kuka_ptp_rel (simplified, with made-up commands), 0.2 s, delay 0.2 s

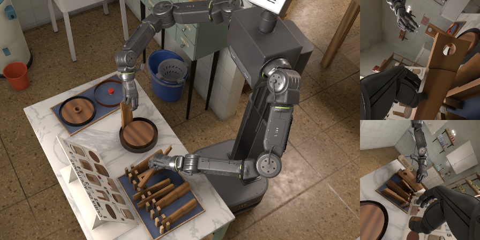R joints 69 38 -79 80 106 -51 -66, 575 -96 291, 19 10 -98, 0 100 10, 38, tips 12 14 104, 20 64 105, 5 65 105, -8 34 55, -17 33 50. L joints 28 45 -51 89 66 -17 -40, 570 173 185, 49 -10 -87, -49 79 -37, 4, tips 14 -29 104, 20 -46 105, 5 -45 105, -8 -34 48, -18 -33 44. Torso joints 922. Base. Camera 836 906 1637, -26 -52 -82, -92 38 6

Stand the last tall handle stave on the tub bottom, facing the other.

R: PTP_REL {A1 1.78, A2 -0.77, A3 -2.68, A4 4.45, A5 -11.18, A6 5.22, A7 24.48}
R: GRIP(38.2)
L: PTP_REL {A1 -6.01, A2 -4.66, A3 9.66, A4 3.66, A5 -8.19, A6 -5.13, A7 11.94}
L: GRIP(0.0)
